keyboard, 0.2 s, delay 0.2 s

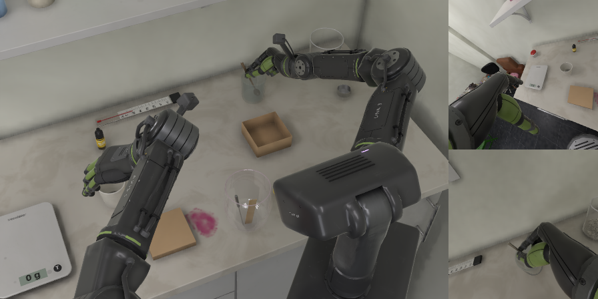R 62 1157 1293, -77 64 4, 12 8 99, 0, tips 15 38 124, 17 52 126, 7 45 63, -10 43 56, -22 42 51. L -173 874 670, 0 100 0, 93 0 -36, 96, tips 15 12 123, 21 -106 124, 4 -106 125, -13 -107 122, -28 -104 102. Camera 2148, -1 75 66, 100 1 0

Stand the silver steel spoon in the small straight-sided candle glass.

R> z37 thumb 0 -25 -1 index 0 24 -1 middle 0 -1 5 ring 0 -1 5 little -1 0 2
